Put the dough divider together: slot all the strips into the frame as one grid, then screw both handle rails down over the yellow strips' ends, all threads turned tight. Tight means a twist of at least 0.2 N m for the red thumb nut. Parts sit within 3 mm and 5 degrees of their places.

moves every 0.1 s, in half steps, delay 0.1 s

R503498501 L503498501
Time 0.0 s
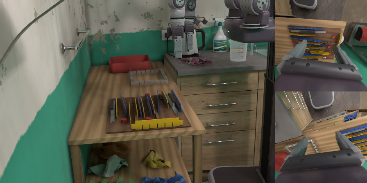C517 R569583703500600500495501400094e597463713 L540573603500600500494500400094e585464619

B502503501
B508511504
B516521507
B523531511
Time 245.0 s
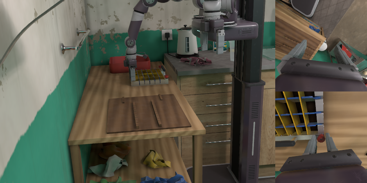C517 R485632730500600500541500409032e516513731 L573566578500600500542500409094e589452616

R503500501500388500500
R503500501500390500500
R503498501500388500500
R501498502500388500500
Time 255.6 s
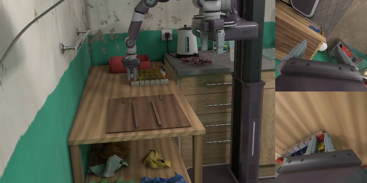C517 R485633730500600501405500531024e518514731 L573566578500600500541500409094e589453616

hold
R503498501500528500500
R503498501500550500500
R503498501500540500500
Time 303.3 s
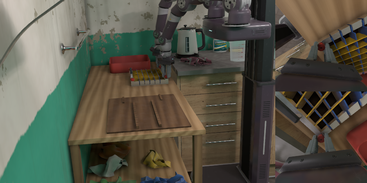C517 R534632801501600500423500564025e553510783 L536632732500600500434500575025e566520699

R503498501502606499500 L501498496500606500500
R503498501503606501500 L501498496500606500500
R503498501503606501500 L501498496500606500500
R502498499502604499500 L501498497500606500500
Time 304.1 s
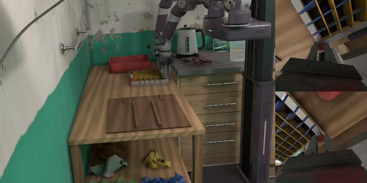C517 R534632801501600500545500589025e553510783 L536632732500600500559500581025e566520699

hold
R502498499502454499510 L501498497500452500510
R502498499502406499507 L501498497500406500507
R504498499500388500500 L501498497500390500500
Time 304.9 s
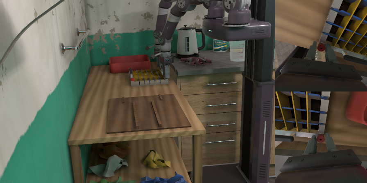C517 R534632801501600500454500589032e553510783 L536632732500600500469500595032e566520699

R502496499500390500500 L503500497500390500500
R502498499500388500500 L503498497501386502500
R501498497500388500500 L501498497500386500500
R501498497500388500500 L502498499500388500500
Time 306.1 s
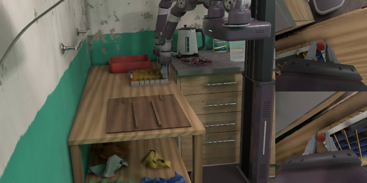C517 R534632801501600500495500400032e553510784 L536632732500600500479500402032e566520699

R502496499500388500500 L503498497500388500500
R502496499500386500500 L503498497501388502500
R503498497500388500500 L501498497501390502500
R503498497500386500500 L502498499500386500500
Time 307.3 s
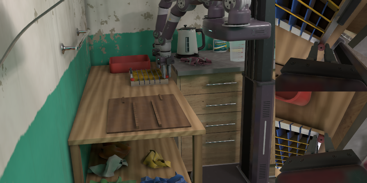C517 R534632801501600500591499542024e553510784 L536632732500600500596500527024e566520699

R501498497500614500500 L502498499500614500500
R501498497500614500500 L502498499502612499500
R501498497501612502500 L502498499502612499500
R501498497501612502500 L502498499502614499500
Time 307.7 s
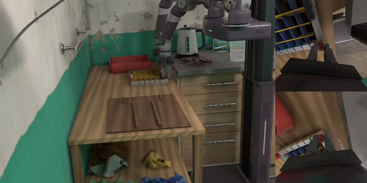C517 R534632801501600500592499461024e553510784 L536633732500600500585500447024e566520699

R499498498502614499500 L504498499500614500500
R499498498502614499500 L504498499500612500500
R499498498501612502500 L504498499502612499500
R497498499501612504500 L503498497501614497500
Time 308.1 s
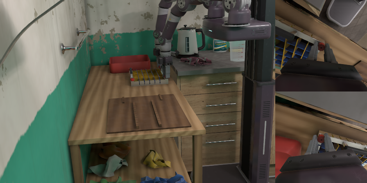C517 R534632801502600500542499409024e553510783 L536633732499600500528500404024e566520699

R498498501503612501500 L503498497499612498500
R498498501503612501500 L503498497500610500500
R498498501503612501500 L503498497500612500500
R498498501503612501500 L503498497500612500500
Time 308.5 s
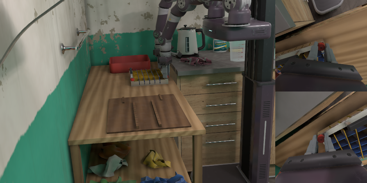C517 R534632801501600500452501413024e553510783 L536633732500600500438500421024e566520699

R499498503503612501500 L503498497500612500500
R499498503503614501500 L503498497499614498500
R499498503503614501500 L503498497499614498500
R501498502503612501500 L502498495500612500500
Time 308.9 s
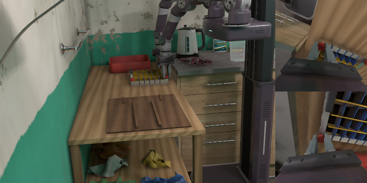C517 R534632801501600500402501478024e553510783 L536633732500600500400500494024e566520699

R501498504503612501500 L501498496500612500500
R501498504503612501500 L501498496500612500500
R501498504503614501500 L501498496500612500500
R503498503502612499500 L501498496500612500500
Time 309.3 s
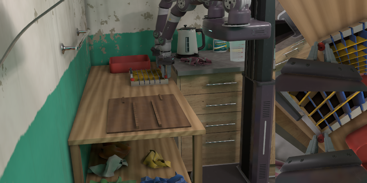C517 R534632801501600500418501557024e554511783 L536633732500600500428500569024e566520699

R503498503502612499500 L501498496500614500500
R503498501503612501500 L501498496500612500500
R504498501503614501500 L501498497500612500500
R504498501502612499500 L501498497500610500500
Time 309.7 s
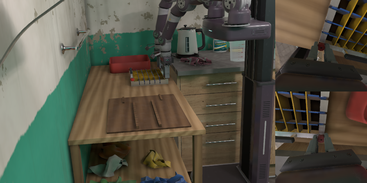C517 R533632801500600500478500597024e554511783 L536633732500600500494500600024e566520699

R504498501502604499500 L501498497500604500500
R504498501502566499500 L501498497500566500500
L501498497502524499500
R504498499
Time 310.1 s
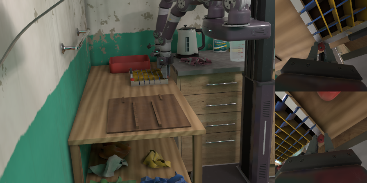C517 R533632801500600500545500589024e554511783 L536633732500600500559500581024e566520699

L501496497500500500500
hold
hold
R504498499502454499510 L501496497500454500510
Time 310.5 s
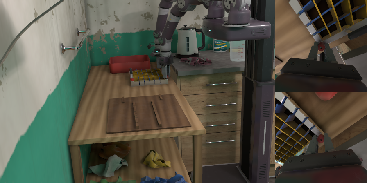C517 R533632801500600500547500589024e554511783 L536633732500600500560500580024e566520699

R504498499501408497508 L501496497500406500508
R504498499501386497500 L501498497500388500500
R502498499500386500500 L502500499498388501500
R502498499500388500500 L502498499498388501500
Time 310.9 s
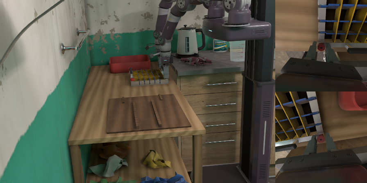C517 R534632801501600501484499599032e554511783 L536633732500600500500500600032e566520699

R502496499500388500500 L504498499501388502500
R501496497500388500500 L503498497501388502500
R501496497500388500500 L503498497500386500500
R502498499499388498500 L501498497500388500500
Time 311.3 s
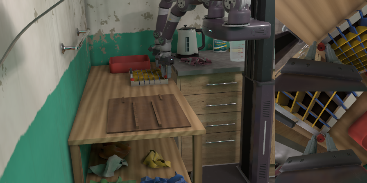C517 R534632801500600501411500545032e554510783 L536633732500600500419500558032e566520699

R502498499499388498500 L502498499500388500500
R504498499500386500500 L502498499500386500500
R503498497500388500500 L502498499500388500500
R501498497500390500500 L503498497500390500500
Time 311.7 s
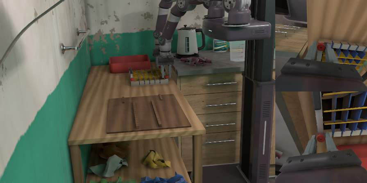C517 R534632801501600501407501463032e554510783 L536633732500600500402500479032e566520699

R501498497500388500500 L503498497500388500500
R504498499499388498500 L501498497500388500500
R504496499499388498500 L502498499500388500500
R502496499500388500500 L502498499500388500500
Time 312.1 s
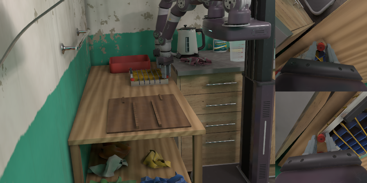C517 R534632801501600500465501407032e553510783 L536633732500600500450500413032e566520699

R501498497500388500500 L503498497500388500500
R501498497500388500500 L503498497500388500500
R501498497500388500500 L501498497500388500500
R504498499500388500500 L502498499500388500500
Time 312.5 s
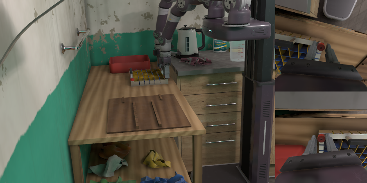C517 R534632801500600500545500411032e553510783 L536633732500600500530500405032e566520699

R504498499500386500500 L502498499500386500500
R502496499500388500500 L504498499500388500500
R501496497500388500500 L503498497500390500500
R501498497500388500500 L501498497499390503500
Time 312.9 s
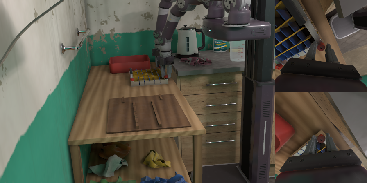C517 R534632801501600500597499475032e553510783 L536633732501600500591500460032e566520699

R501498497500390500500 L501498497499388503500
R502498499500390500500 L502498499500388500500
R502498499500402500481 L502498499500402500480
R503498497500480500500 L503498497500482500500
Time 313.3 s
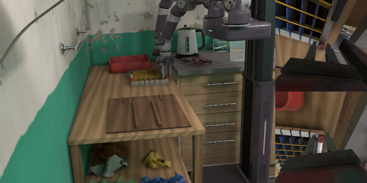C517 R534632801501600500590499545032e553510783 L536633732500600500595500530030e566520699

R503498497500564500500 L501498497501566502500
R503498497501606502500 L501498497500604500500
R503498497503612501500 L501498497502610499500
R501498497500612500500 L501498497502612499500
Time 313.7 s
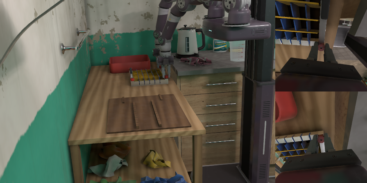C517 R534632801500600500600500502023e553510783 L536633732500600500599500486023e566520699

R501498497500614500500 L501498497500614500500
R501498497500614500500 L501498497500614500500
R499498498501612502500 L501498497502612499500
R499498498501614502500 L501498497502614499500
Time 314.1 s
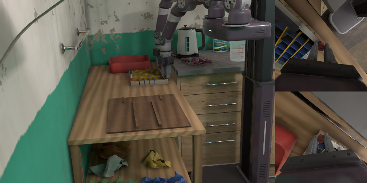C517 R534632801501600500568500427023e554511783 L536633732500600500556500417023e566520699

R499498498501614502500 L501498497502612499500
R497498499501612502500 L501498497500612500500
R498498501503610501500 L501498497500612500500
R498498501503612501500 L501498497502612499500
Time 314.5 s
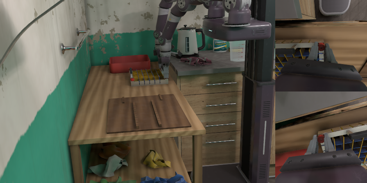C517 R534632801501600500492500400023e554511783 L536633732500600500476500403023e566520699

R498498501503614501500 L501498497500614500500
R498498501503612501500 L501498497500612500500
R499498503503612501500 L501498497499612498500
R499498503503612501500 L501498497499612498500
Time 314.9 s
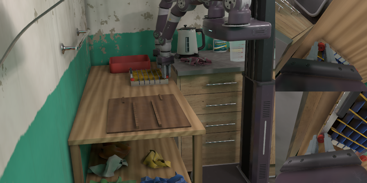C517 R534632801501600500420501440023e554511783 L536633732500600500412500453023e566520699

R499498503503612501500 L501498497500612500500
R499498504503614501500 L501498497500612500500
R501498504502614499500 L501498497500614500500
R501498504504612499500 L501498497499612498500
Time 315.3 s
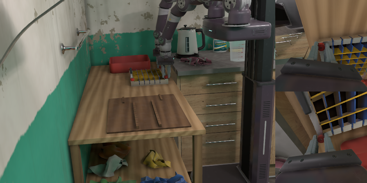C517 R534632801500600499402500519023e554511783 L536633732500600500406499534023e566520699

R501498504504612499500 L501498497499612498500
R503498503502612499500 L501498497500612500500
R503496503502612499500 L501498497500614500500
R503496503502612499500 L501498497500612500500
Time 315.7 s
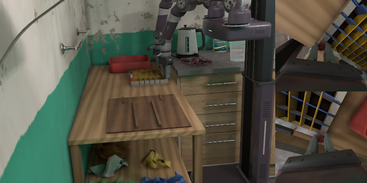C517 R533633801500600500448500586023e554511783 L536633732500600500463500593023e566520699

R504496501502612499500 L501498497500612500500
R504496501502612499500 L501498497500612500500
R504496501502606499500 L501498497500606500500
R504496501502568499500 L501498497502568499500
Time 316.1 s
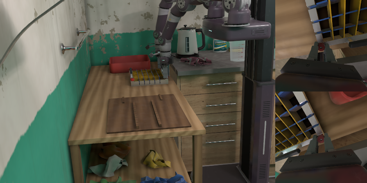C517 R533633801500600500528500596023e554511783 L536633732500600500543500590023e566520699

R504496499502524499500
hold
hold
R504496499502452499510 L501498497500454500510
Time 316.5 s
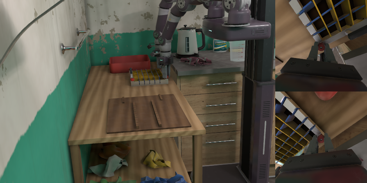C517 R533633801500600500547500588023e554511783 L536633732500600500560500580023e566520699

R504496499502406499509 L501498497500406500509
R502496499500388500500 L504498499500386500500
R502498499500388500500 L504498499500388500500
R502498499500388500500 L502498499500390500500
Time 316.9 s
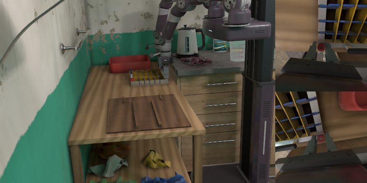C517 R534632801500600500474500597032e554511783 L536633732500600500490500599032e566520699

R504498499500386500500 L501498497500388500500
R504498499500388500500 L503498497500386500500
R501498497500390500500 L504498499500388500500
R501498497499386498500 L502498499498388501500
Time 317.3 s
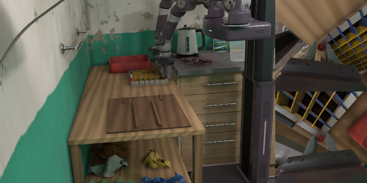C517 R534632801500600500411500545032e554511783 L536633732500600500419500558032e565520699

R501498497500386500500 L502498499498388501500
R502498499500388500500 L501498497500386500500
R504496499500390500500 L501498497501388502500
R503496497500388500500 L503498497500388500500
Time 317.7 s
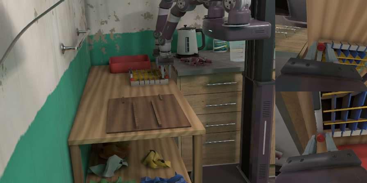C517 R534633801501600500403501474032e554511783 L536633732500600500401500490032e566521699

R501498497500386500500 L504498499500388500500
R502498499500388500500 L502498499500388500500
R502498499500388500500 L502498499500388500500
R502498499500388500500 L501498497500388500500
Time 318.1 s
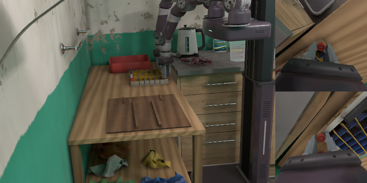C517 R534632801500600500465500406032e554511783 L536633732500600500450500413032e566520699

R503498497502388499500 L503498497500388500500
R503496497502388499500 L503498497500388500500
R501496497499388498500 L502496499500390500500
R502498499499388498500 L502498499498388501500
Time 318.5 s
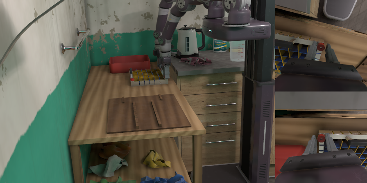C517 R534632801501600500546500411032e554511783 L536633732500600500531500405032e565520699

R502498499500390500500 L502498499498388501500
R502498499500386500500 L501498497501386502500
R501496497500388500500 L501498497501388502500
R501496497500390500500 L503498497500390500500
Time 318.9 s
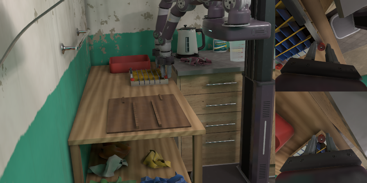C517 R534633801501600500594499465032e554511783 L536633732500600500587500450032e566520699

R502498499500388500500 L504498499500388500500
R502498499500388500500 L502498499500388500500
R502498499500404500480 L502498499500402500480
R503498497500480500500 L501498497501480502500
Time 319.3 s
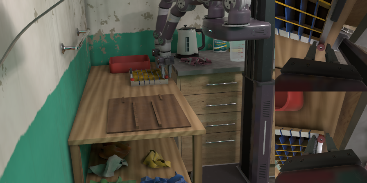C517 R534632801501600501586499551025e553511783 L536633732501600500593499537032e565520699

R503498497501564502500 L501498497501564502500
R503498497501604502500 L501498497500604500500
R503498497500614500500 L501498497500614500500
R501498497500614500500 L501498497500614500500
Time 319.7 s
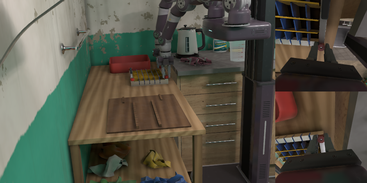C517 R534632801501600501600499492025e554511783 L536633732500600500597500476025e565520699

R501498497500614500500 L501498497500614500500
R501498497501612502500 L501498497500612500500
R499498498501612502500 L501498497500612500500
R499498498501610502500 L501498497502610499500
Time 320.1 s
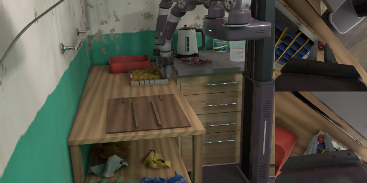C517 R534633801501600500560500420025e554511783 L536633732500600500546500411025e566521699

R497498499501612502500 L501498497502612499500
R497498499501614502500 L501498497500614500500
R497498499503614501500 L501498497500614500500
R498498501503612501500 L501498497500610500500
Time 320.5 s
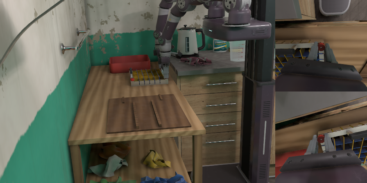C517 R534633801501600500491500400025e554511783 L536633732500600500475500403025e565521699

R498498501501612502500 L501498497500612500500
R498498501501614502500 L501498497500614500500
R499498503503614501500 L501498497500614500500
R499498503503612501500 L501498497502612499500
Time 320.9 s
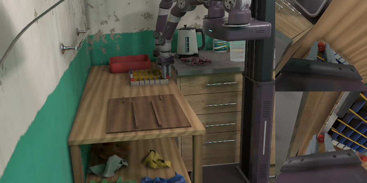C517 R534633801501600499420501440024e554511783 L536633732500600500411500454025e566521699

R499498503503610501500 L501498497502612499500
R499498504503612501500 L501498497500612500500
R499498504504614501500 L501498497500612500500
R501498504504612501500 L501498497500612500500
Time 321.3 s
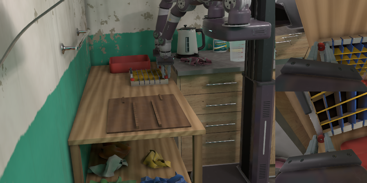C517 R534633801501600500404501529025e554511783 L536633732500600500410500544025e566521699

R501498504503612501500 L501498497500612500500
R503498503503614501500 L501498497500614500500
R503498503503612501500 L501498497500612500500
R503498501502612499500 L501498497500612500500
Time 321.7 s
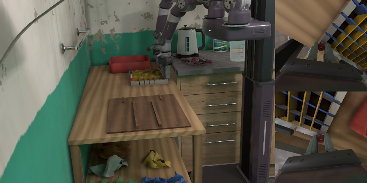C517 R534633801501600500449500586024e554511783 L536633732500600500463500593025e566521699

R503498501500612500500 L501498497500612500500
R503498501501612502500 L501498497500612500500
R503498501503604501500 L501498497500604500500
R502498499502566499500 L501498497500566500500
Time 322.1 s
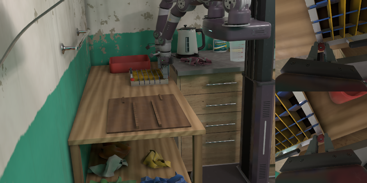C517 R534633801500600500537500593024e554511783 L536633732500600500551500586024e566521700

R502498499502524499500 L501498497500524500500
hold
hold
R502498499502454499510 L501498497500454500510
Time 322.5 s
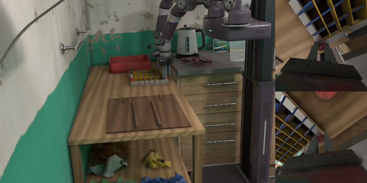C517 R534633801501600500547500588023e554511783 L536633732500600500560500580024e566521699

R502498499502406499509 L501498497500406500507
R502498499500388500500 L504498499500388500500
R502496499500388500500 L504498499500390500500
R504496499500388500500 L504498499500388500500
